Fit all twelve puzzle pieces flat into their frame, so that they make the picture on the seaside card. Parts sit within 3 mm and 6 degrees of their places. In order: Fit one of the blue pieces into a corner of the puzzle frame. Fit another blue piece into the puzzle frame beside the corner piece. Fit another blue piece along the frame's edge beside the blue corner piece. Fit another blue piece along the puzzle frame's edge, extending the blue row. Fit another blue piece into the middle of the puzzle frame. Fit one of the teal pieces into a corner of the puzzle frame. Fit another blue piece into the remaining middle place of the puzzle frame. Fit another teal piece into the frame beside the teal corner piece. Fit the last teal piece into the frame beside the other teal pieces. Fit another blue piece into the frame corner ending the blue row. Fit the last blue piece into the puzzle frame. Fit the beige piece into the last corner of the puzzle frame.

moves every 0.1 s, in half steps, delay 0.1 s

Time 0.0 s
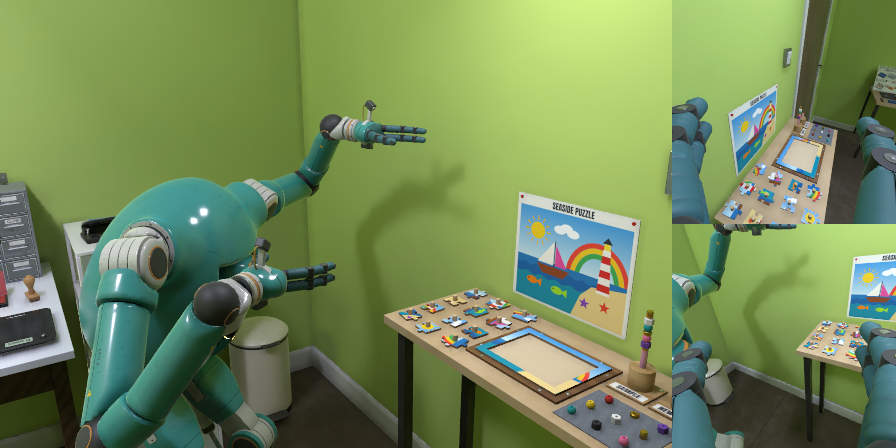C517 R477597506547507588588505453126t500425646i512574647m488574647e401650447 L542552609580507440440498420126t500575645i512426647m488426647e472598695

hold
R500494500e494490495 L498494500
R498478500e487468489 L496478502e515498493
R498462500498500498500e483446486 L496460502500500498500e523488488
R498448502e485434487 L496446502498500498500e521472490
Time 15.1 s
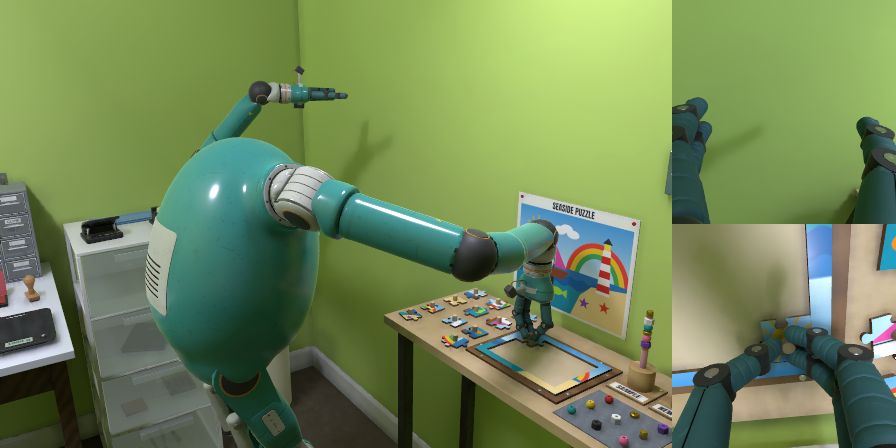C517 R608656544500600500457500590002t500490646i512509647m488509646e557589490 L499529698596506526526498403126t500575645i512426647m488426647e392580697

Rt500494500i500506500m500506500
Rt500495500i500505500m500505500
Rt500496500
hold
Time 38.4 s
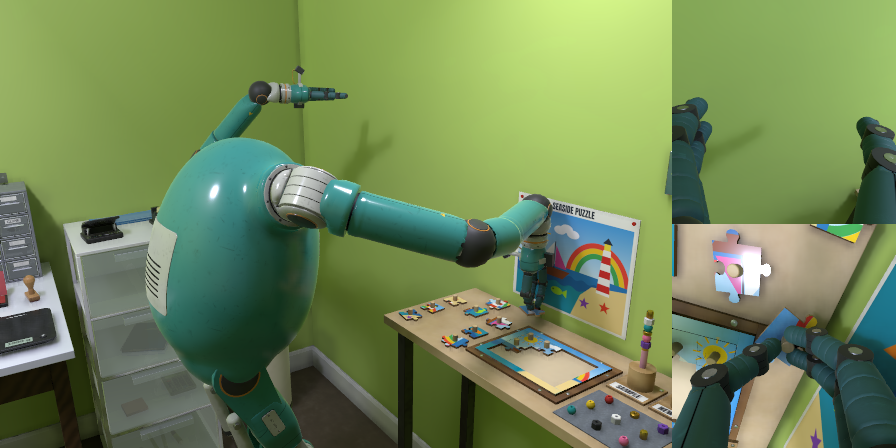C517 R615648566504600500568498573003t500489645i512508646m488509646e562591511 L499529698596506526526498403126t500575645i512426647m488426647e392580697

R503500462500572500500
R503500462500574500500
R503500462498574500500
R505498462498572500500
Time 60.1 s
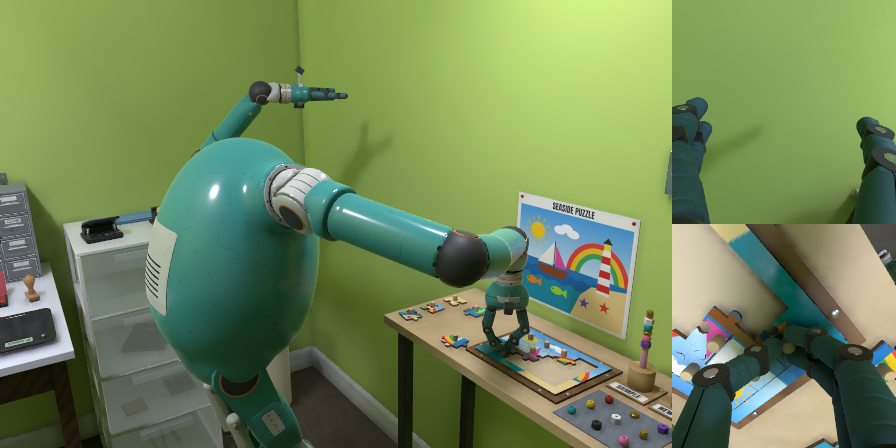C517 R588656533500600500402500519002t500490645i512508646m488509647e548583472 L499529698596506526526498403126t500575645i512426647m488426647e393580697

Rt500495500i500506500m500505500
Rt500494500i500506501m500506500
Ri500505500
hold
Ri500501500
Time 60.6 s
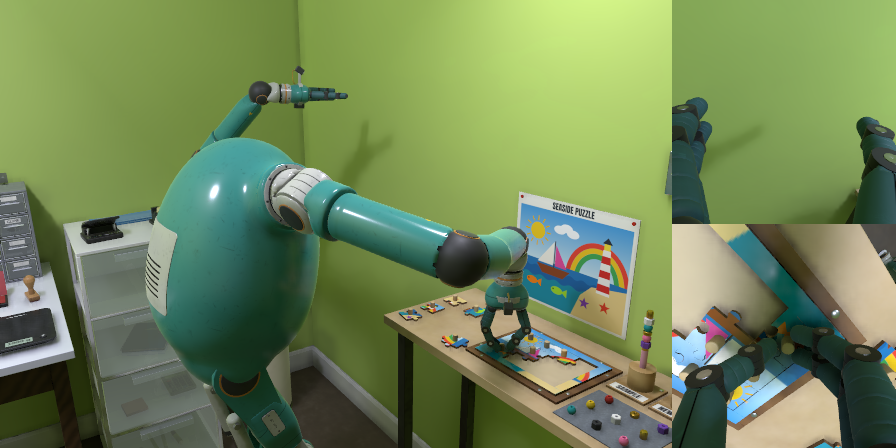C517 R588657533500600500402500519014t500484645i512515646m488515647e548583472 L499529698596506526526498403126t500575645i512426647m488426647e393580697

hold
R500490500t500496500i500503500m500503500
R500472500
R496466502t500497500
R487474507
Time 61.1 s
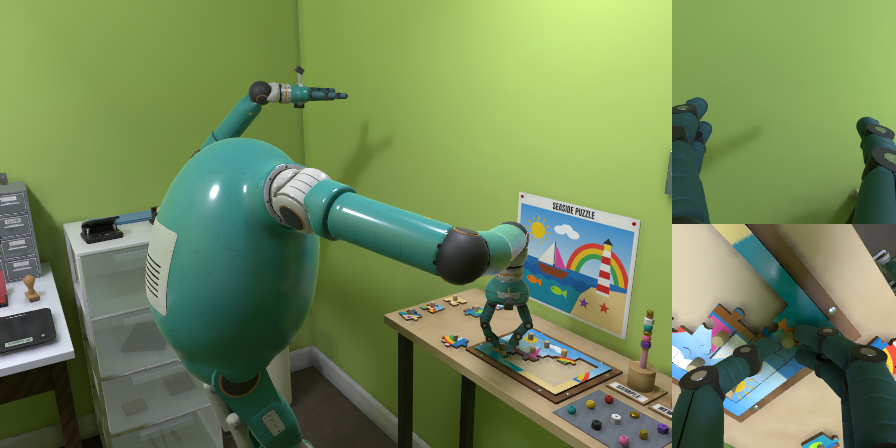C517 R588652533500600500402500519020t500480646i512518646m488518647e548581471 L499529698596506526526498403126t500575645i512426647m488426647e393580697

R474486518
R460492527
R447494533e504498504
R436498539500502500500
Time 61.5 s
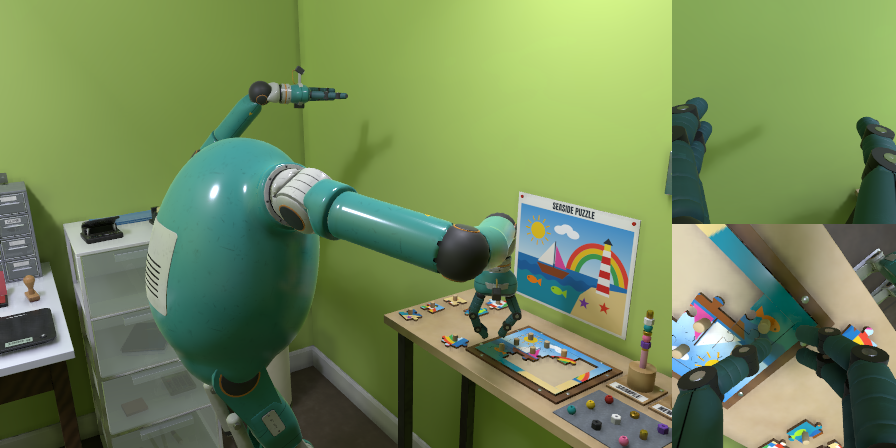C517 R580650538500600500402500519021t500480646i512518646m488518647e548580471 L499529698596506526526498403126t500575645i512426647m488426647e393580697

R436500541
R443504537
R455506530
R468510521500502500500
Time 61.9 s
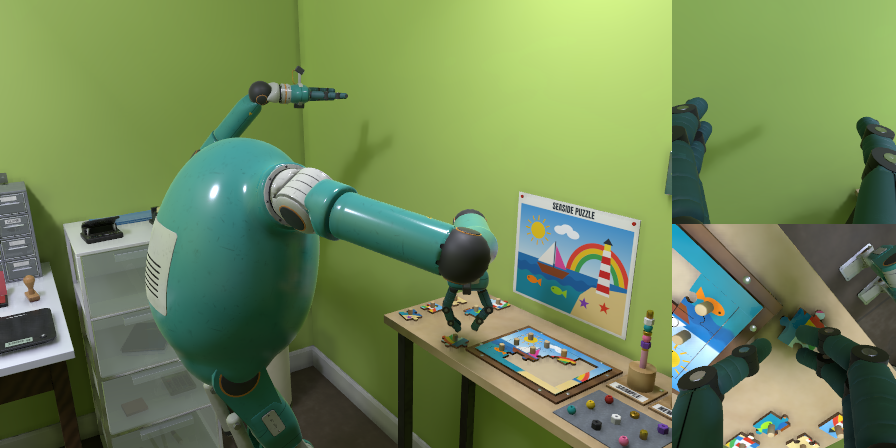C517 R568650546500600500402500520021t500480646i512518646m488518647e550584474 L499529698596506526526498403126t500575645i512426647m488426647e393580697

R481510512
hold
hold
hold
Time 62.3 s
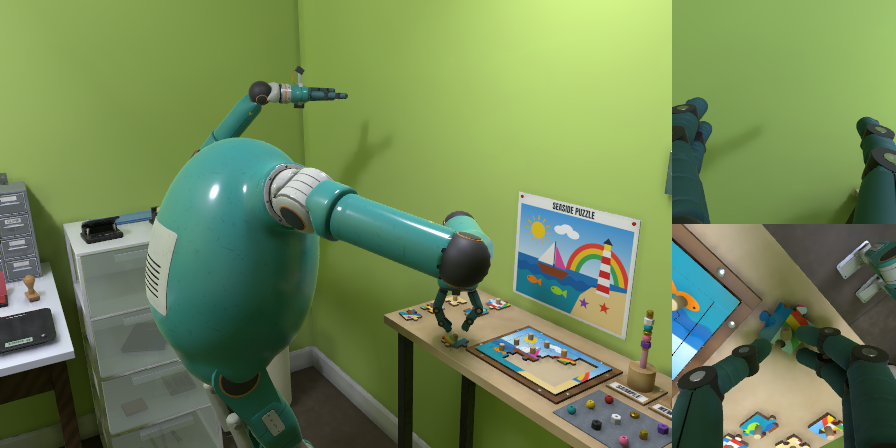C517 R565651548501600500402501521021t500480646i512518646m488518647e550585475 L499529698596506526526498403126t500575645i512426647m488426647e392580697

R502508498
R502518498
R502520498500500502500
R500518500t500504500i500496500m500496500
R500514500t500502500i500499500m500498500
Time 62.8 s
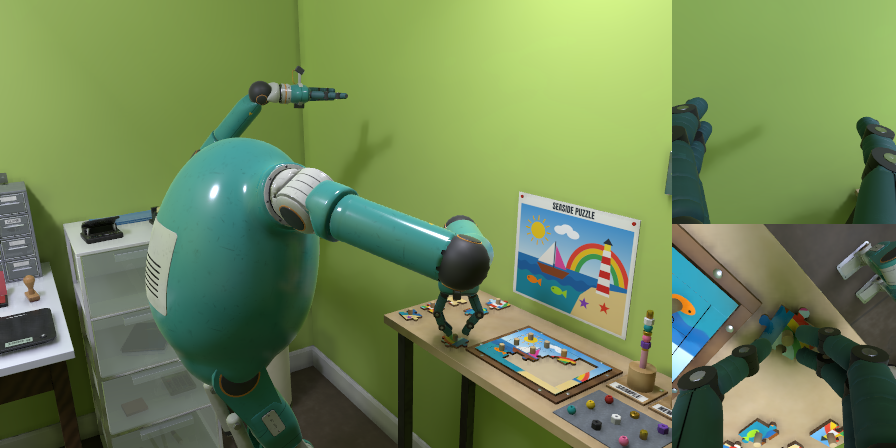C517 R566655548500600500402500521021t500480646i512518646m488518647e550587475 L499529698596506526526498403126t500575645i512426647m488426647e392580697

R500512500
Rt500501500i500499500m500499500
hold
R500500500t500503500i500497500m500496500
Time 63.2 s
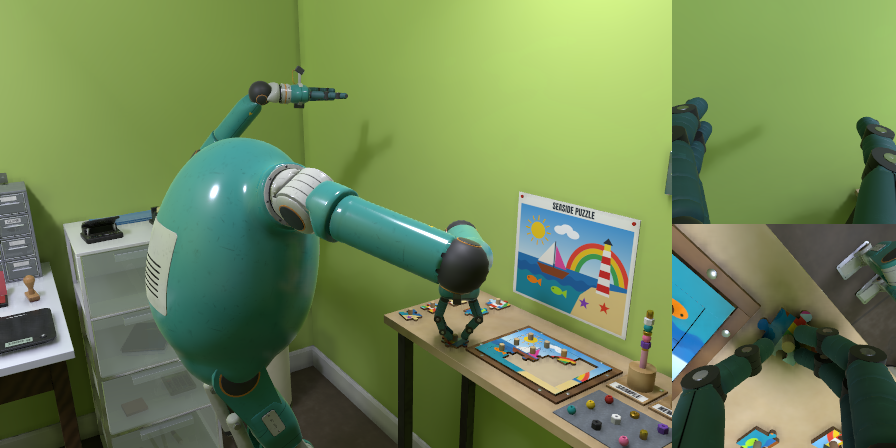C517 R566657548500600500402500521016t500483646i512516646m488516647e550588475 L499529698596506526526498403126t500575645i512426647m488426647e392580697

Rt500505500i500495500m500495500
Rt500505500m500495500
Rt500505500i500495500m500494500
Rt500505500i500495500m500494500
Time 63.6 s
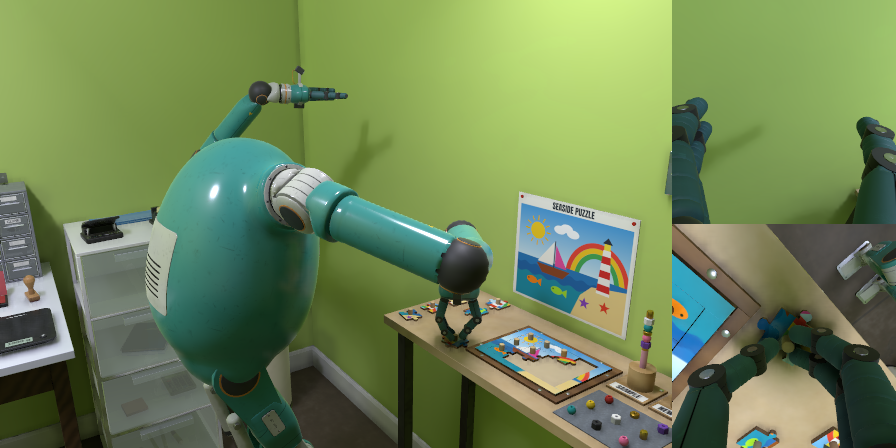C517 R566657548500600500402500521005t500488646i512511647m488510647e549588475 L499529698596506526526498403126t500575645i512426647m488426647e392580697

Rt500505500i500495500m500494500
Rt500500499i500495500
Rt500502499i500498499m500497499
Rt500503499
hold
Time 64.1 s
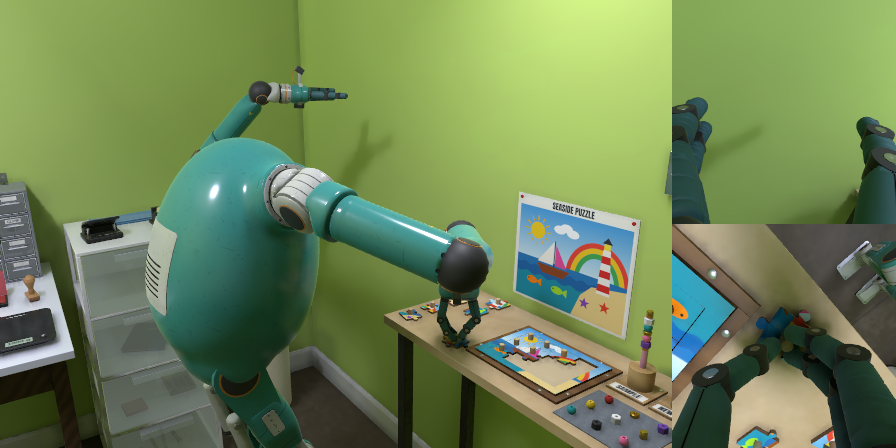C517 R566657548500600500402500521002t500489646i512508647m488506647e549588475 L499529698596506526526498403126t500575645i512426647m488426647e392580697

hold
R500490500
R500478500
R508466495500508500500
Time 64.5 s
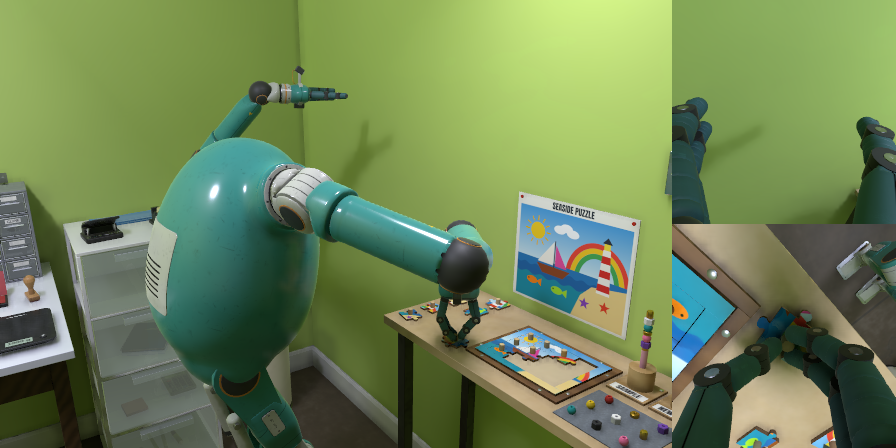C517 R566655548500600500402500521001t500490646i512509647m488507647e550587475 L499529698596506526526498403126t500575645i512426647m488426647e393580697

R517462489500518500500
R528470482500530500500
R538480475500544500500
R549490466500556500500
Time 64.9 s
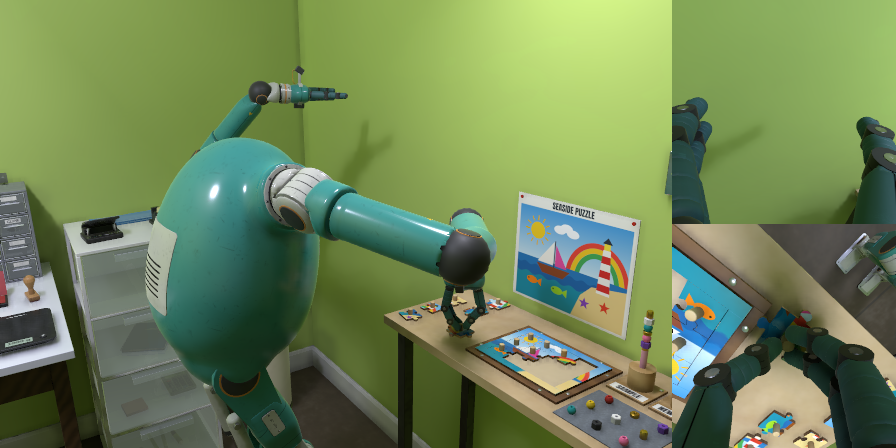C517 R570649545500600500407500537001t500490646i512509647m488507647e549582473 L499529698596506526526498403126t500575645i512426647m488426647e392580697

R553496463500562500500
R555500463498564500500
R557500465498564500500
R557502463500564498500
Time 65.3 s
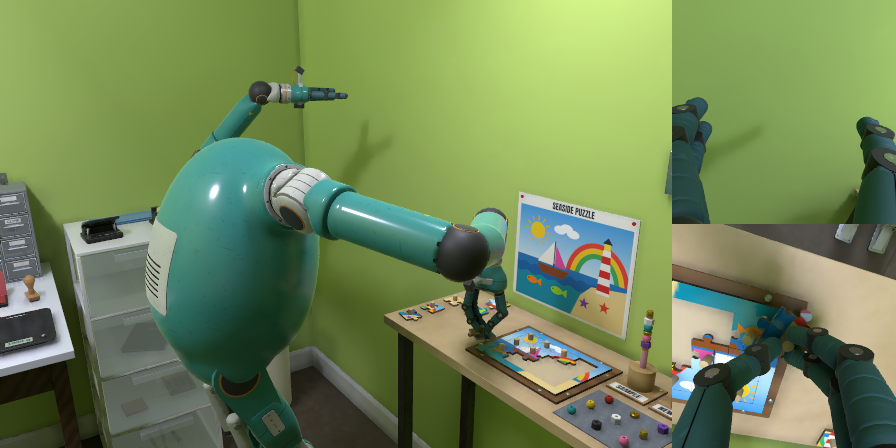C517 R580648538499600500430500571001t500490646i512509647m488507647e548581471 L499529698596506526526498403126t500575645i512426647m488426647e393580697

R555500463500564498500
R553500463500564500500
R555500463498564500500
R555500463498564498500
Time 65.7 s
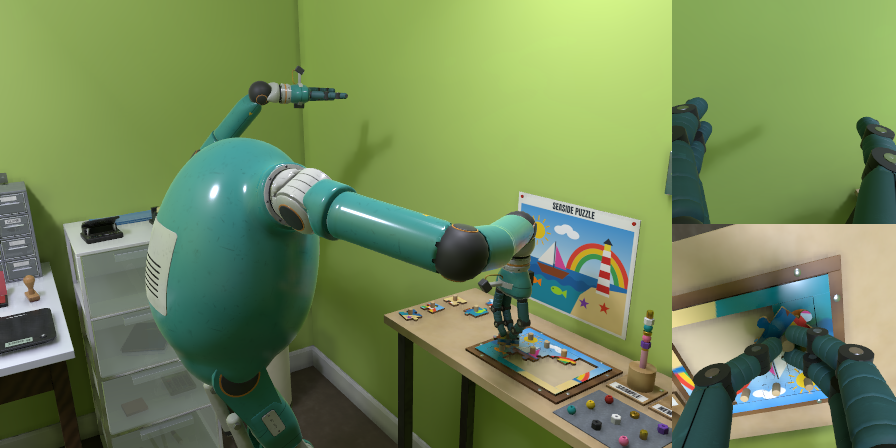C517 R594648529499600500477499597001t500490646i512509647m488507647e548581471 L499529698596506526526498403126t500575645i512426647m488426647e392580697

R555500465500564498500
R551502468500558500500
R542504474500548500500
R532504481498536498500
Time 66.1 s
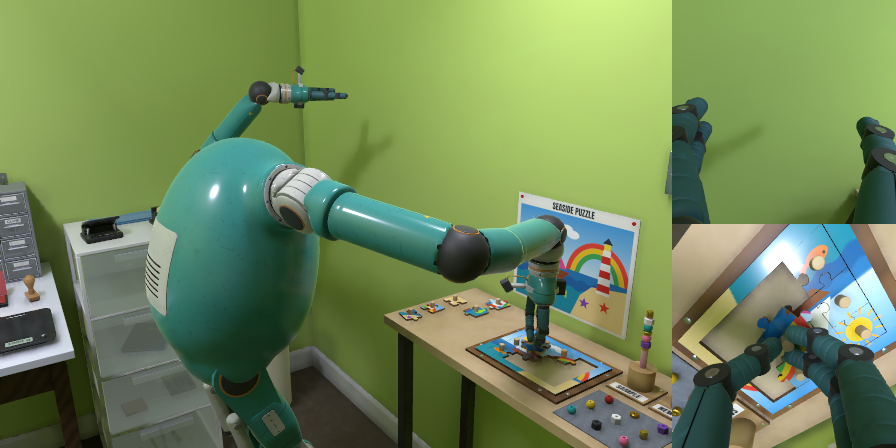C517 R604648522499600500518500598001t500490646i512509647m488507647e549582472 L499529698596506526526498403126t500575645i512426647m488426647e393580697

R519508486498524498500
R509520493500512500500
R502528498
R500522500
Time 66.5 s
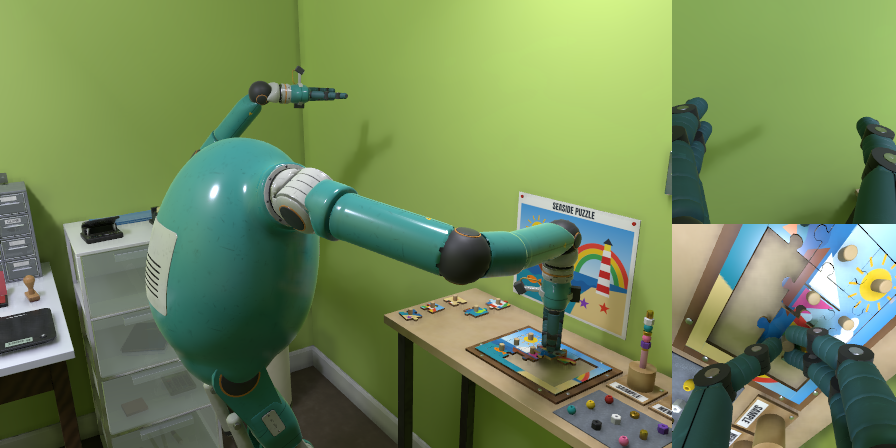C517 R609651519499600500537500593001t500490646i512509647m488507647e550584474 L499529698596506526526498403126t500575645i512426647m488426647e392580697

R500508500
hold
hold
R500502498500498500500
R500504498500496500500
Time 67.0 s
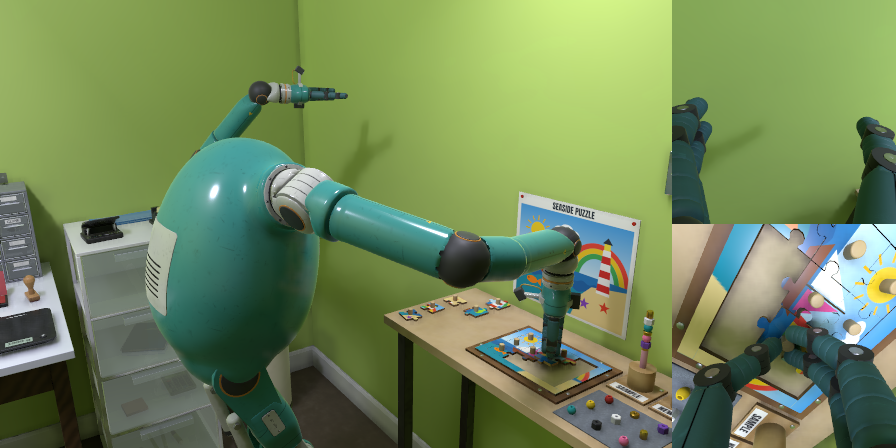C517 R609653519500600500537500593001t500490646i512509647m488507647e550585474 L499529698596506526526498403126t500575645i512426647m488426647e392580697

R500506498
R500506500
R500506500
R500508500
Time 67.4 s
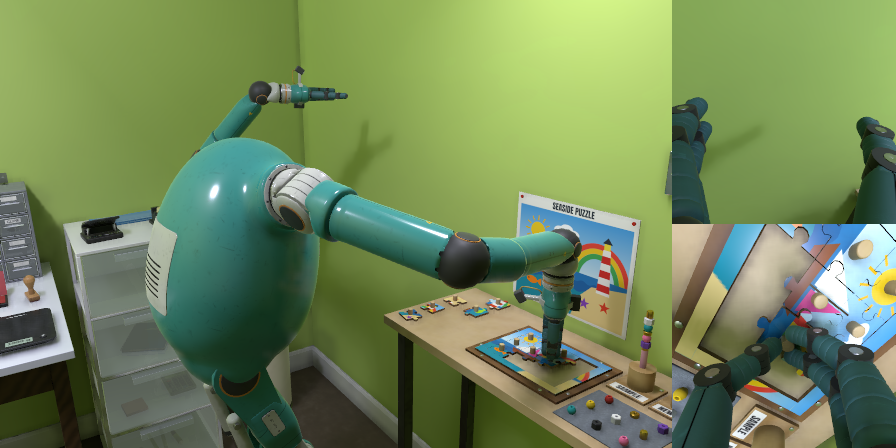C517 R609654518500600500535500594001t500490646i512509647m488507647e549585474 L499529698596506526526498403126t500575645i512426647m488426647e392580697

R500510500
R500512500
hold
hold
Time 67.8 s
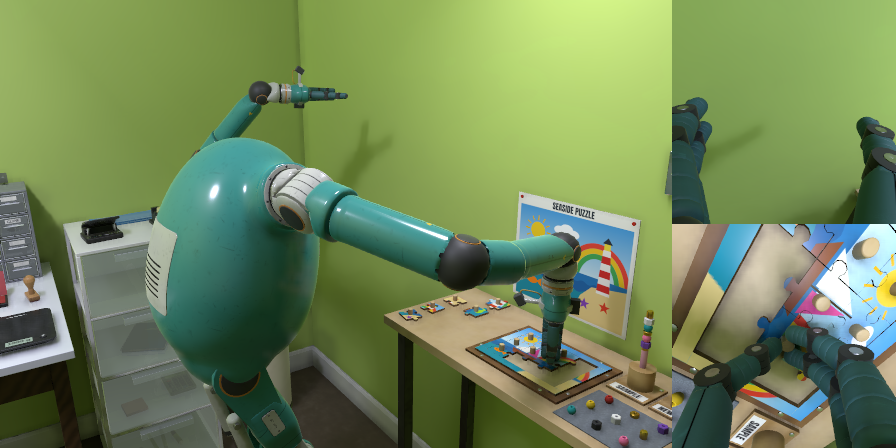C517 R609656518500600500535500594001t500490646i512509647m488506647e549586474 L499529698596506526526498403126t500575645i512426647m488426647e392580697

hold
Rt500502499i500499500m500500499
Rt500498499i500502500m500503499
Rt500495500i500505500m500507500
Rt500494500i500506500m500508500
Ri500505500m500508500
Rm500504500
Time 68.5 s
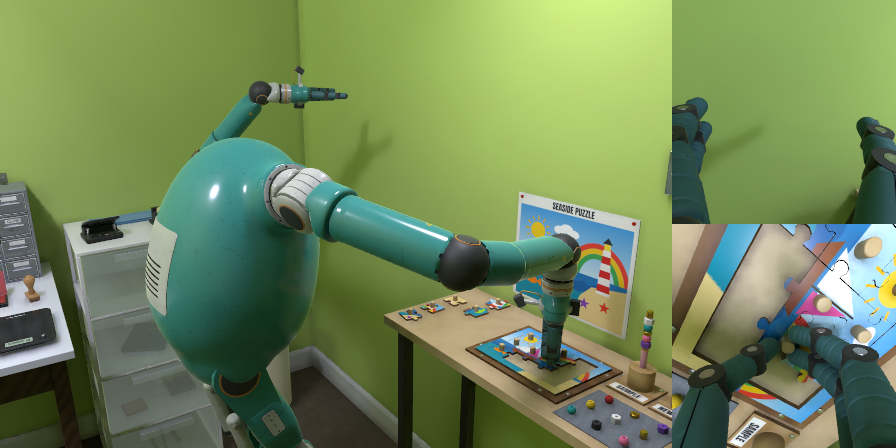C517 R609656518500600500535500594011t500485646i512514647m488513646e549586474 L499530698596506526526498403126t500575645i512426647m488426647e393580697

Ri500501500
hold
R500490500t500496500i500503500m500503500
R500474500
R499466506500498500500
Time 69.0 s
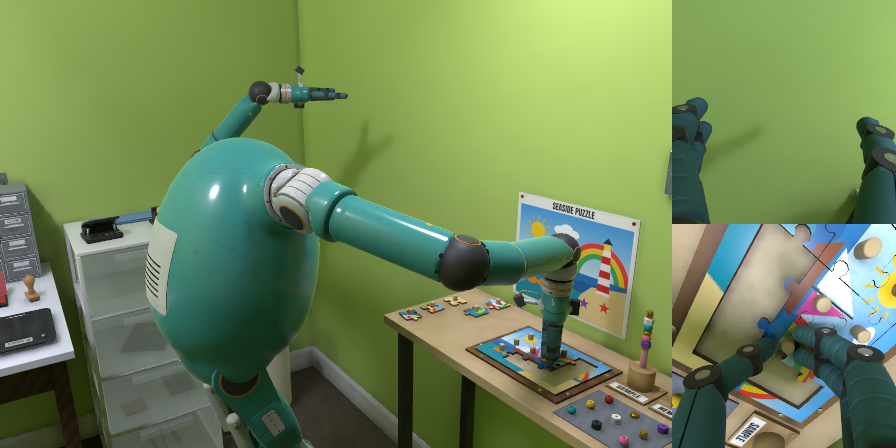C517 R609655518500600500535500594018t500482646i512517647m488517646e549585474 L499529698596506526526498403126t500575645i512426647m488426647e393580697

R494474520500494500500
R487486539500488500500
R479492558500482500500e512500519
R473496578500478500500
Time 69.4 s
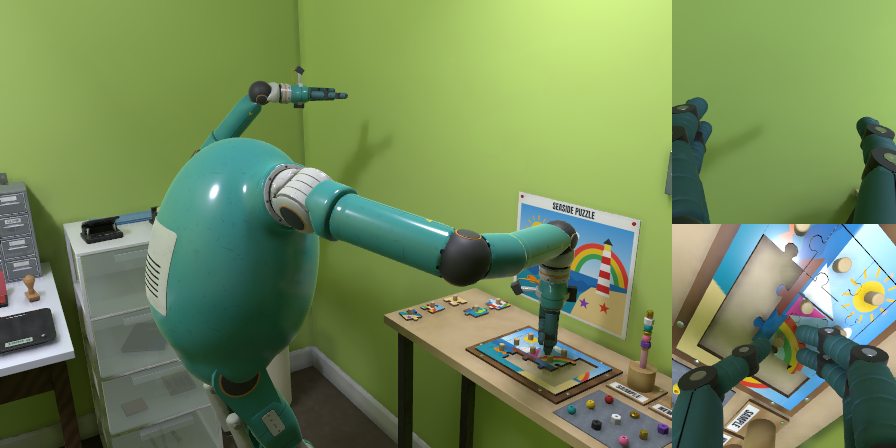C517 R607650524500600500529500596021t500480646i512518647m488518646e551584476 L499529698596506526526498403126t500575645i512426647m488426647e392580697

R468498592500474500500
R465502599500472500500
R467500601500470500500
R465500601500470500500
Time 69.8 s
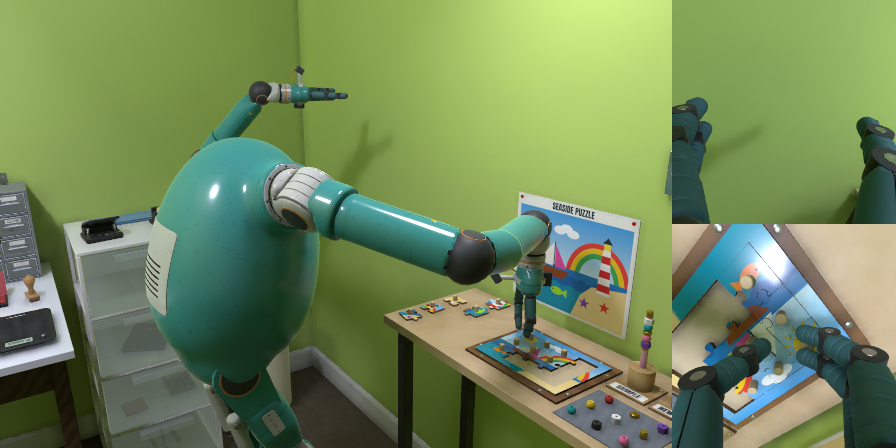C517 R600650544500600500510500600022t500480646i512518647m488518646e555588486 L499530698596506526526498403126t500575645i512426647m488426647e392580697

R465500601500470500500
R465498601500472500500
R465500601500472500500
R467502596500472500500
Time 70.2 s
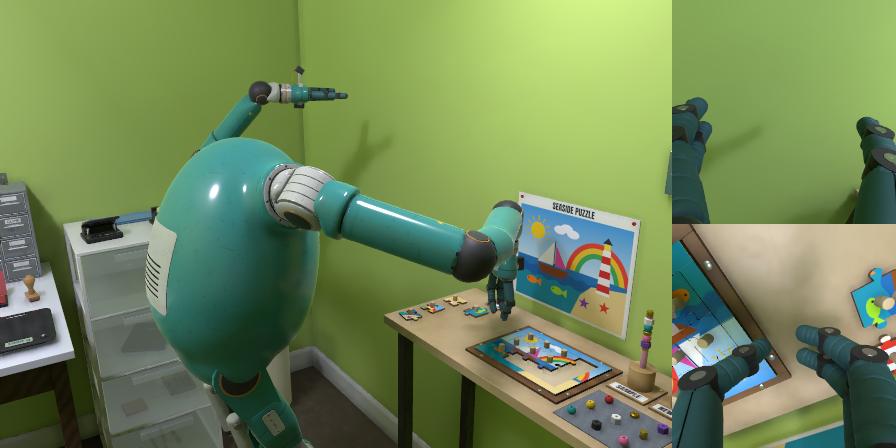C517 R592649567500600500488500599022t500480646i512518647m488518646e560593502 L499529698596506526526498403126t500575645i512426647m488426647e392580697

R471502584502476500500
R478506566502482500500
R484510547500486500500
R490510527500492500500
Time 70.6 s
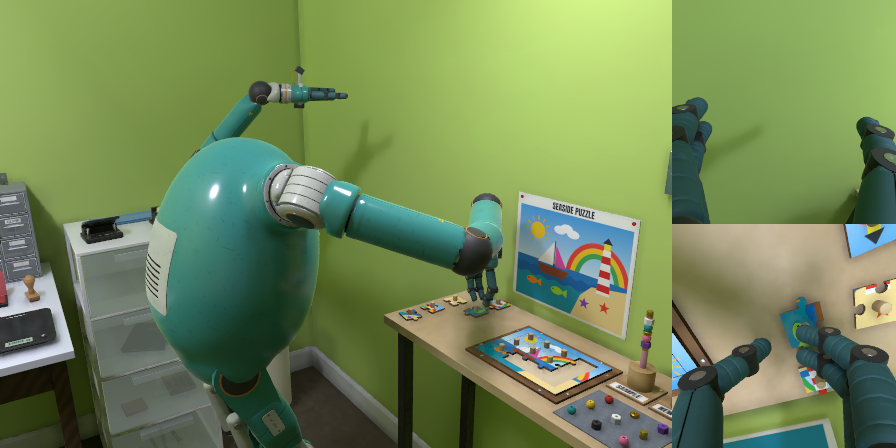C517 R587651583500600500471500596022t500480646i512518647m488518646e561595514 L499529698596506526526498403126t500575645i512426647m488426647e392580697

hold
hold
R500500500
hold
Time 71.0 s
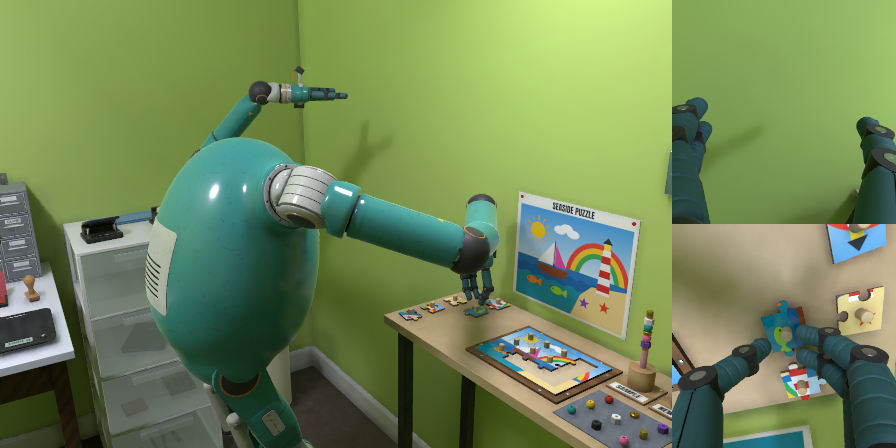C517 R586651586500600500469500595022t500480646i512518647m488518646e561595515 L499529698596506526526498403126t500575645i512426647m488426647e392580697

R500504500
R502514498
R502520498
R500518498
R500516500t500502500i500499500
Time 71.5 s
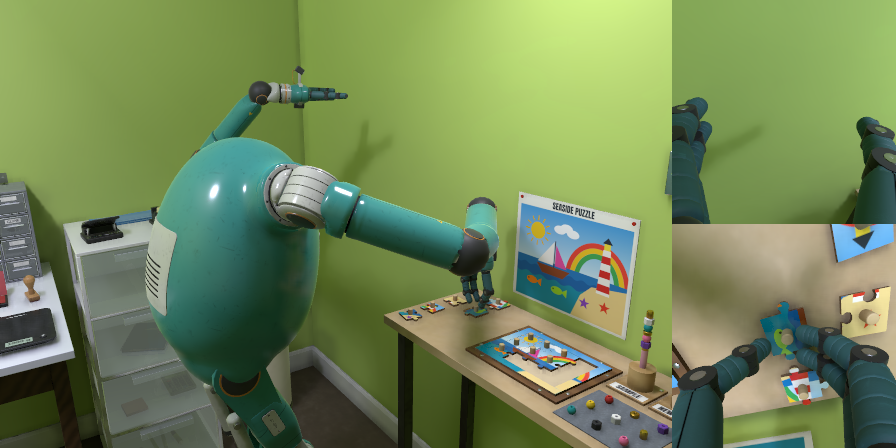C517 R586654585500600500469500595022t500480646i512518647m488518646e560597515 L499529698596506526526498403126t500575645i512426647m488426647e392580697

R500514500t500502499m500499500
R500510500t500504500i500496500m500497500
Rt500502500i500499500m500499500
Ri500499500
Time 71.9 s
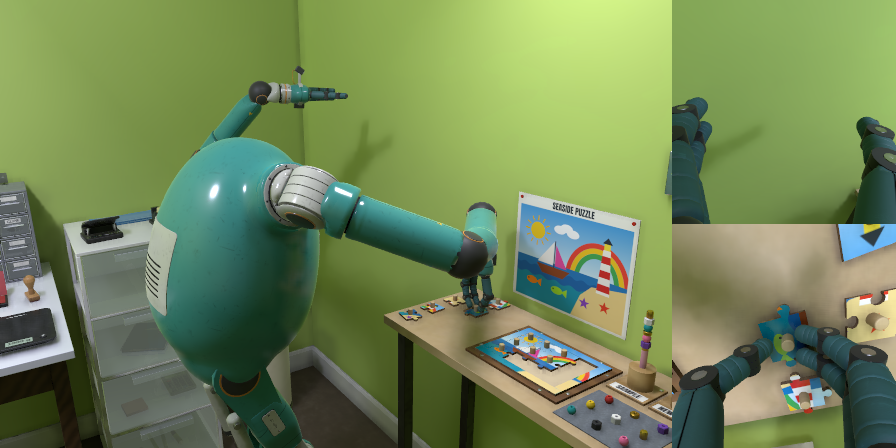C517 R586657585500600500469500595017t500483645i512516647m488517646e560598515 L499529698596506526526498403126t500575645i512426647m488426647e392580697

Rt500505500i500495500m500495500
Rm500495500
Rt500505500i500495500
Rt500505500i500494500m500495500
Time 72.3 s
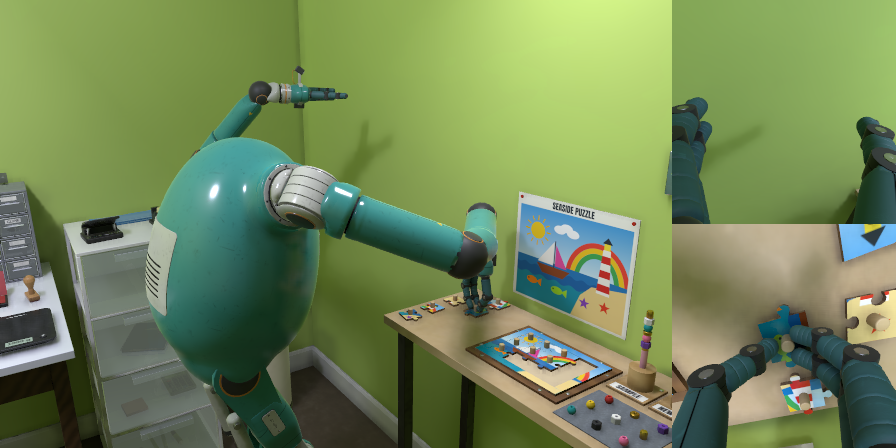C517 R586657585500600500469500595008t500488646i512512647m488513646e560598515 L499529698596506526526498403126t500575645i512426647m488426647e392580697

Rt500505500i500495500m500495500
Rt500505500i500494500m500495500
Rt500502499i500498499m500499499
hold
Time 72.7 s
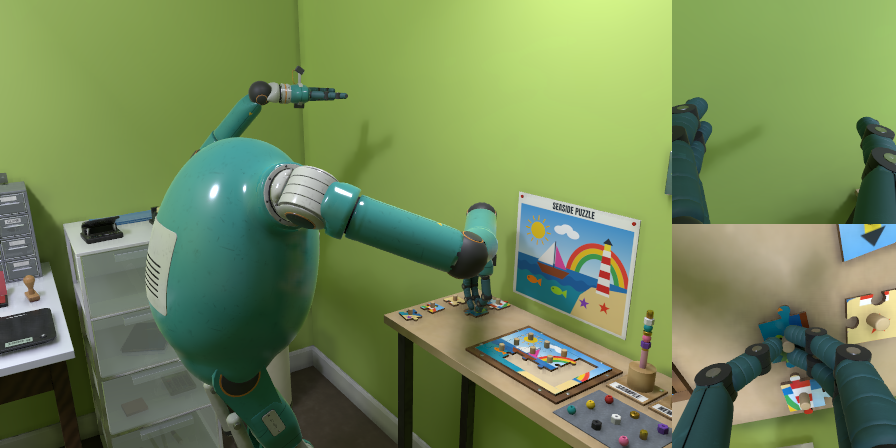C517 R586657585500600500469500595001t500491646i512508648m488510647e560598515 L499529698596506526526498403126t500575645i512426647m488426647e392580697

hold
hold
Rm500499500
hold
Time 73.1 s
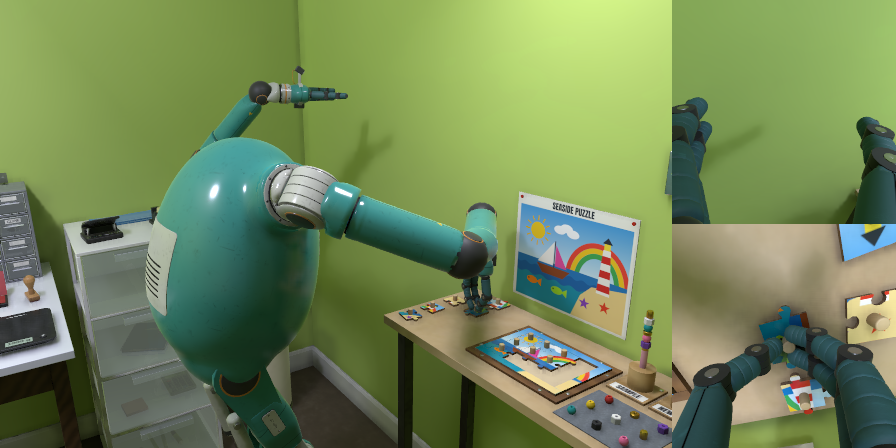C517 R586657585500600500469500595002t500491646i512509647m488510646e560598515 L499529698596506526526498403126t500575645i512426647m488426647e392580697

hold
R500490500
R500478498
R501466488500508500500
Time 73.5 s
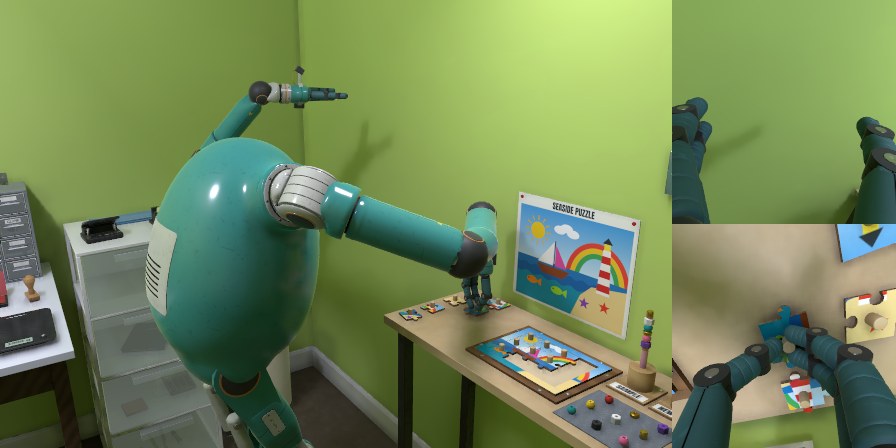C517 R586655585500600500469500595002t500491646i512509647m488510647e560597515 L499529698596506526526498403126t500575645i512426647m488426647e392580697

R502464474500518500500
R504470454500532500500e502482456
R508480434500546500500
R507492418500558500500
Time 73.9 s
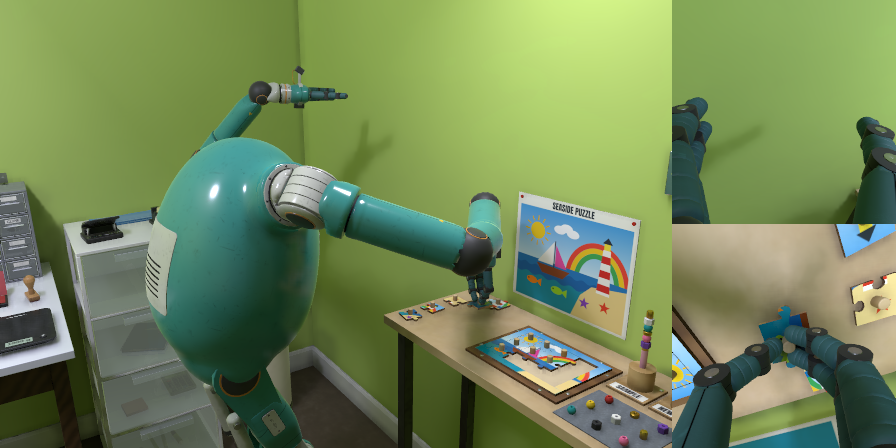C517 R587648576501600500492500600002t500491646i512509647m488510647e560593506 L499530698596506526526498403126t500575645i512426647m488426647e392580697

R508498410500566500500
R510500407500568502500
R510500407500568502500
R510500409498568500500
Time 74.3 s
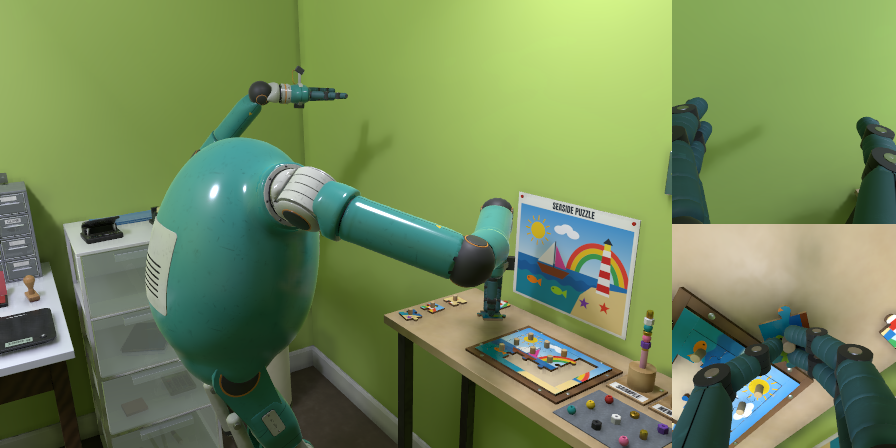C517 R589648556500600501541499591002t500491646i512509647m488510647e555592489 L499529698596506526526498403126t500575645i512426647m488426647e392580697

R510500409498570500500
R508500408500570500500
R508500408500568500500
R509500416498560500500
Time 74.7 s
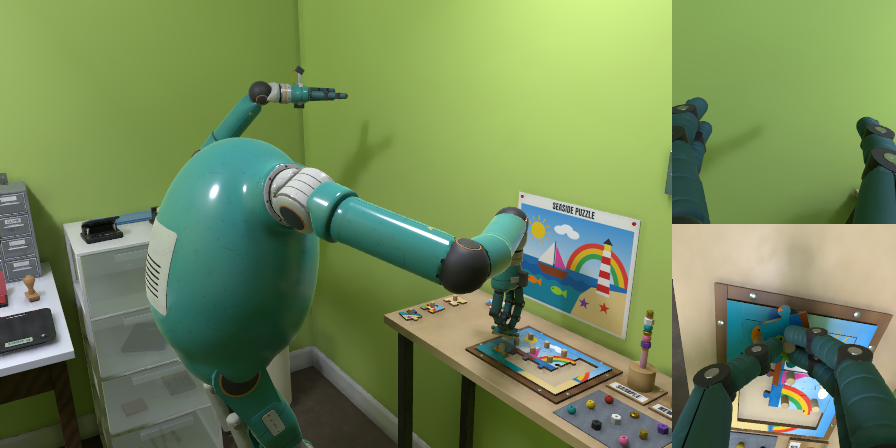C517 R591648536500600500581500558002t500491646i512509647m488510647e549588474 L499529698596506526526498403126t500575645i512426647m488426647e392580697

R508502430498552500500
R507506448500538500500
R505510466500524500500
R501520484500512500500
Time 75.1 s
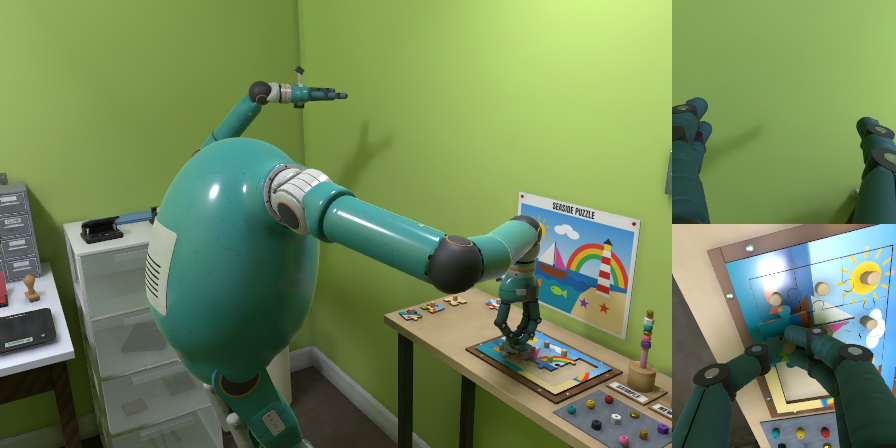C517 R592649524500600500594500533002t500491646i512509647m488510647e545584468 L499529698596506526526498403126t500575645i512426647m488426647e392580697

R500526496500504500500
R500520498
R500508500
hold
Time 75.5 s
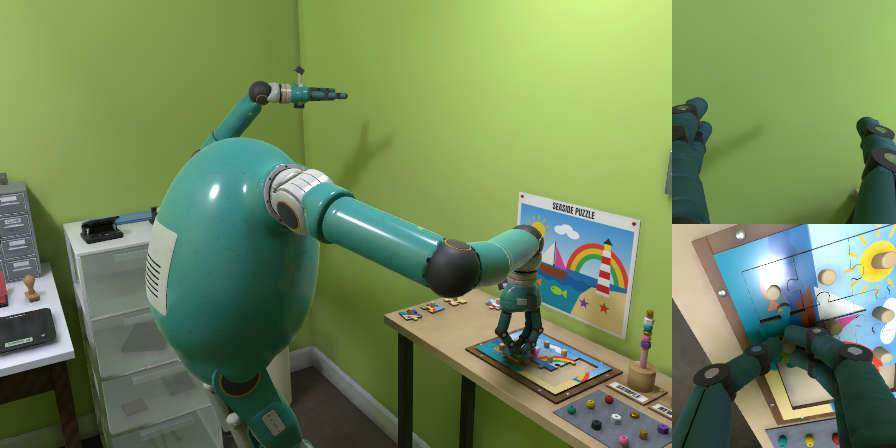C517 R593653523500600500595500530002t500491646i512509647m488510647e544586467 L499529698596506526526498403126t500575645i512426647m488426647e392580697

hold
R500502500
R500506500
R500508500
R500506500
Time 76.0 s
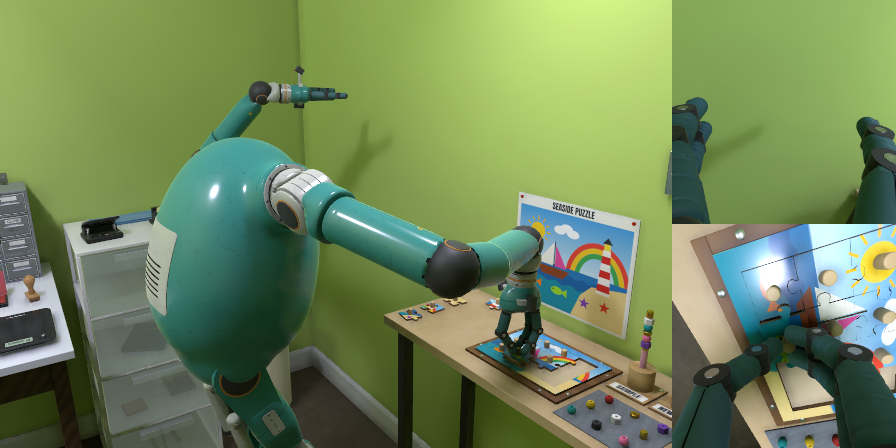C517 R592654523500600500595500530002t500491646i512509647m488510647e544587467 L499529698596506526526498403126t500575645i512426647m488426647e392580697

R500506500
R500508500
R500510500
R500510498
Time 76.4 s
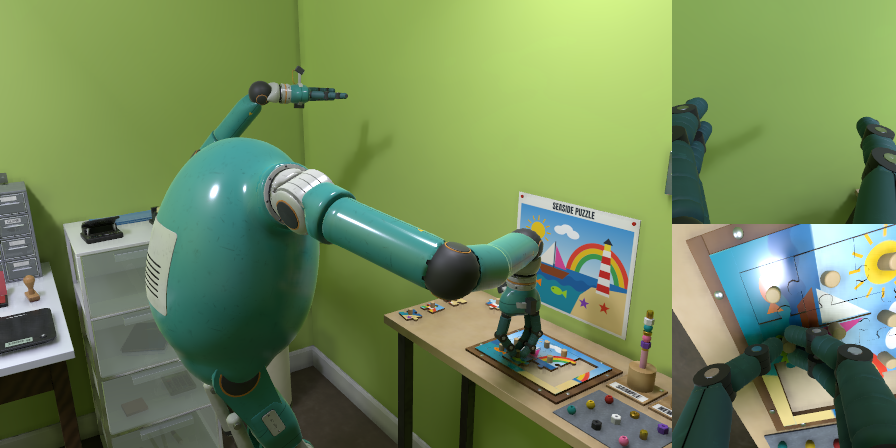C517 R592655523500600500595500530002t500491646i512509647m488510647e544587467 L499529698596506526526498403126t500575645i512426647m488426647e392580697

R500506498
hold
R500502500
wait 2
Rt500499500i500501500m500501500
Rt500496500i500504500m500503500
Rt500493500i500506500m500505500
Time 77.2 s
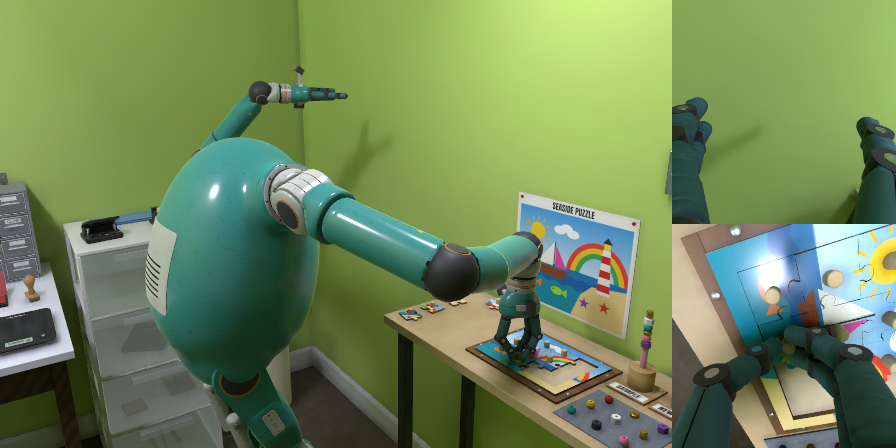C517 R592656523500600500595500530003t500490645i512509647m488511646e543588467 L499530698596506526526498403126t500575645i512426647m488426647e392580697

Ri500506500
hold
R500496500t500496500i500504500m500503500
R500482500t500496500i500504500m500504500
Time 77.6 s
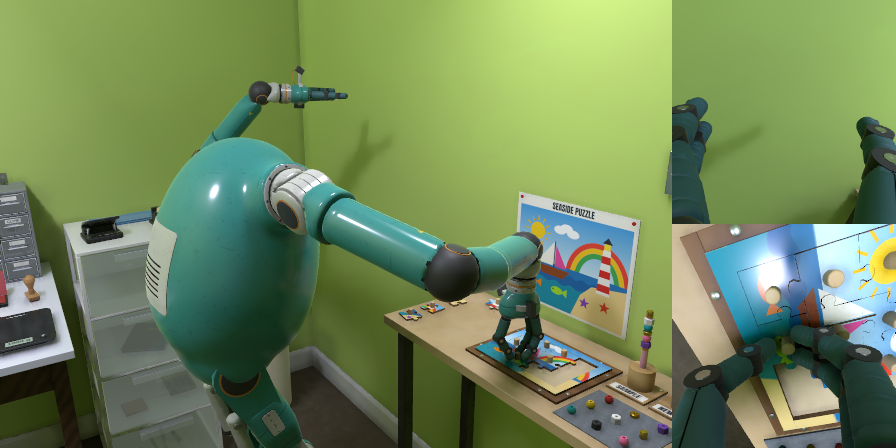C517 R592657523500600500595500530014t500484645i512515646m488515647e543588467 L499529698596506526526498403126t500575645i512426647m488426647e392580697

R500466502t500497500m500503500e504476496
R493468509500496500500
R480480522500490500500
R469490537500482500500
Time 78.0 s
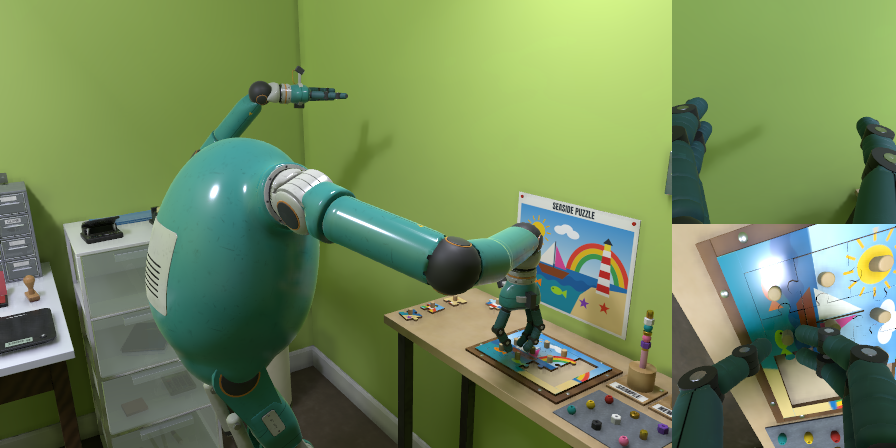C517 R591651525500600500595500532021t500480646i512518646m488518647e544584467 L499529698596506526526498403126t500575645i512426647m488426647e393580697

R457494552500476500500
R446496566500470500500
R437498575500466500500
R435500577500466502500
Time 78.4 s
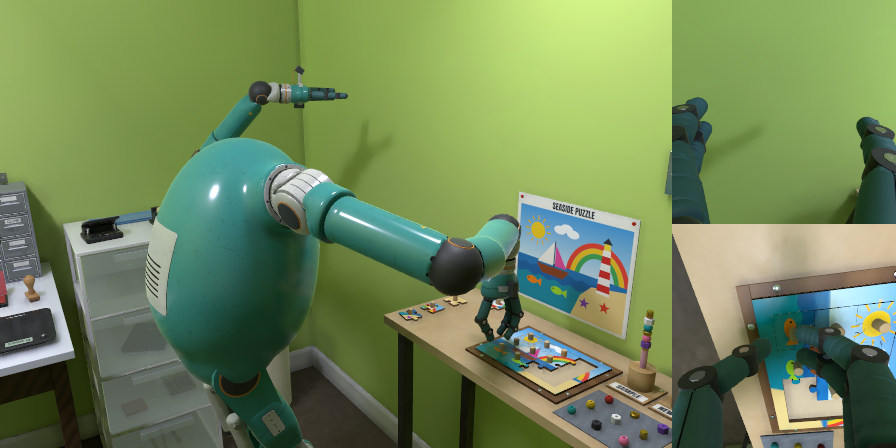C517 R581649537501600500587500550021t500480646i512518646m488518647e547588472 L499529698596506526526498403126t500575645i512426647m488426647e393580697

R437500579500466502500
R437500579500464500500
R435500579502464500500
R435500577502464502500
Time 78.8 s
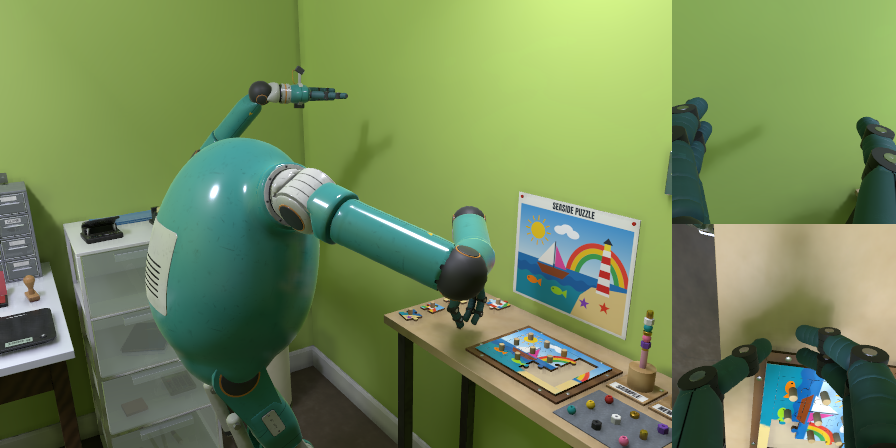C517 R567650554501600500570500571021t500480646i512518646m488518647e551595483 L499529698596506526526498403126t500575645i512426647m488426647e393580697

R437500577500464502500
R437500579500466500500
R437500577500466500500
R444502569500468500500e516512574
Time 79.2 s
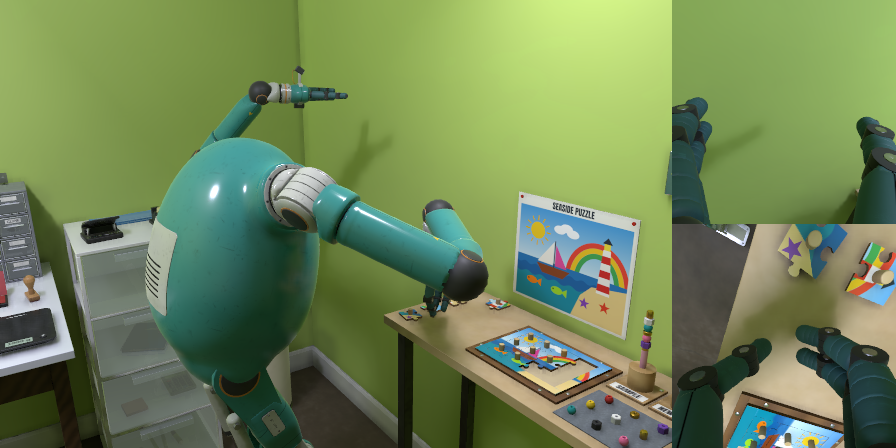C517 R555650569500600500552500586021t500480646i512518646m488518647e555600495 L499529698596506526526498403126t500575645i512426647m488426647e393580697

R453504560500472500500e516492564
R464508545502480500500e512492547
R477512528502488502500
R487510513500494502500
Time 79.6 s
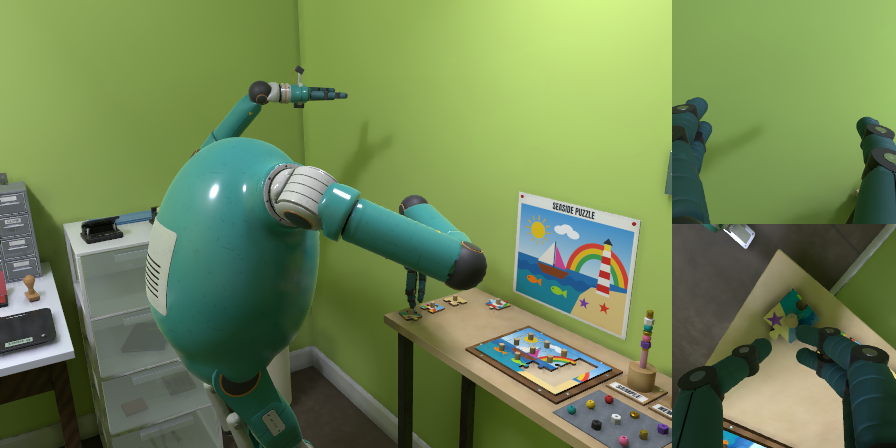C517 R544650582501600500533500594021t500480646i512518646m488518647e558601509 L499529698596506526526498403126t500575645i512426647m488426647e392580697

hold
hold
hold
R500508498
